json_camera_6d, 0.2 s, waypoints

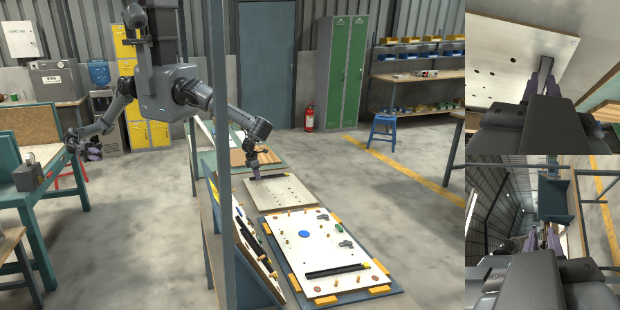R -630 3 1443, 80 20 -56, -9 97 22, 24. L 145 125 1780, 27 87 41, -20 -36 91, 21. Base. Camera 821, -4 -93 -37
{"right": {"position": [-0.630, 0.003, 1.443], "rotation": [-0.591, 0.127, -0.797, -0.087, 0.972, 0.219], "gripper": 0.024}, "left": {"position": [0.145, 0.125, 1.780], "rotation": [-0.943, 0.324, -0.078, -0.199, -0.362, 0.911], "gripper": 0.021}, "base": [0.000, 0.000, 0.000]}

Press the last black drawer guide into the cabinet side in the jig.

{"right": {"position": [-0.629, 0.003, 1.443], "rotation": [-0.591, 0.127, -0.797, -0.087, 0.972, 0.219], "gripper": 0.024}, "left": {"position": [0.147, 0.107, 1.759], "rotation": [-0.942, 0.326, -0.076, -0.199, -0.361, 0.911], "gripper": 0.000}, "base": [0.000, 0.000, 0.000]}
